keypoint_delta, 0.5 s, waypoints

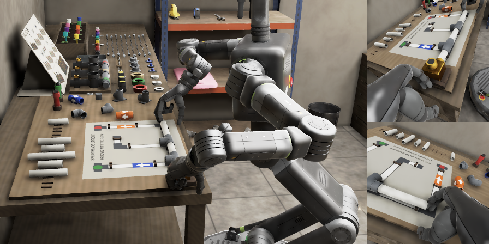R -28 681 1648, 3 94 -33, -99 -1 -11, 41, tips 15 18 124, 20 74 125, 6 75 125, -10 40 66, -22 39 60. L 34 683 1188, 19 94 28, 82 0 -57, 41, tips 15 -17 124, 22 -70 124, 7 -77 125, -10 -40 66, -21 -39 60. Base. Camera 1571, 1 38 92, 100 -2 0

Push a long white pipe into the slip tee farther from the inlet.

R500503510510498503502499496t500500500i511505501m500503502r500500500l500500500 L500503493514500492492500512t500499500i512471499m500501500r500500500l501501500 B500500501
